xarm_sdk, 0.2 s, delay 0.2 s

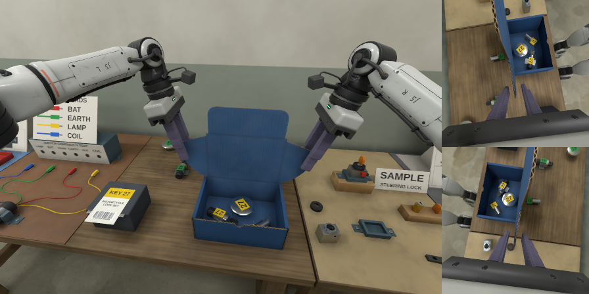R 615 -146 992, -1 26 -96, 100 1 0, 35. L 610 179 993, 0 -26 -97, -100 -1 0, 34. Base. Camera 158 13 1323, 82 12 -56, 15 -99 0
right.set_servo_cartesian([615.2, -146.1, 992.0, -179.8, -15.3, 90.5])
right.set_gripper_position(229)
left.set_servo_cartesian([610.4, 178.7, 992.8, 179.9, -14.8, -89.4])
left.set_gripper_position(225)
base.move(0.0, 0.0, 0.0)

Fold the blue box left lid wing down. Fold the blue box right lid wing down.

right.set_servo_cartesian([615.2, -146.1, 993.0, -179.8, -15.3, 90.5])
right.set_gripper_position(0)
left.set_servo_cartesian([611.4, 178.9, 992.8, 179.9, -14.9, -89.5])
left.set_gripper_position(0)
